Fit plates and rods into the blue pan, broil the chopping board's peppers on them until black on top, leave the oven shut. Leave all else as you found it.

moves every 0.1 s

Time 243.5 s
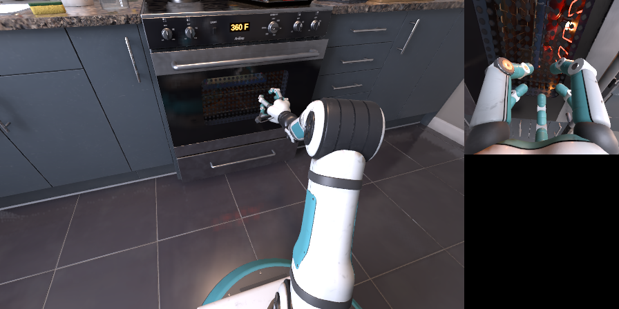C541 R542605462472500596569430520055t500464646i534489646m521529647r479529646l466489646e545548319 E484541

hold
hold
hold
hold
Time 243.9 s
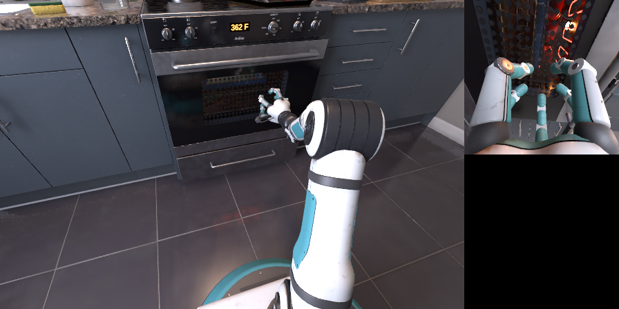C541 R542605462472500596569430520055t500464646i534489646m521529647r479529646l466489646e545548319 E484541

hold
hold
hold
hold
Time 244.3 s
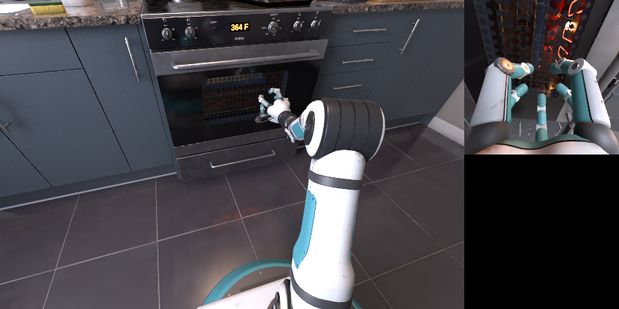C541 R542605462472500596569430520055t500464646i534489646m521529647r479529646l466489646e545548319 E484541

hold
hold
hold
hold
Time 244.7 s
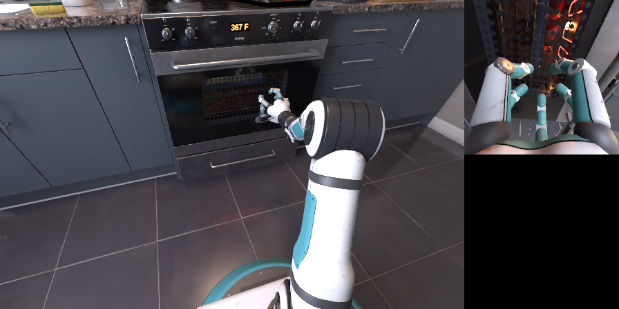C541 R542605462472500596569430520055t500464646i534489646m521529647r479529646l466489646e545548319 E484541

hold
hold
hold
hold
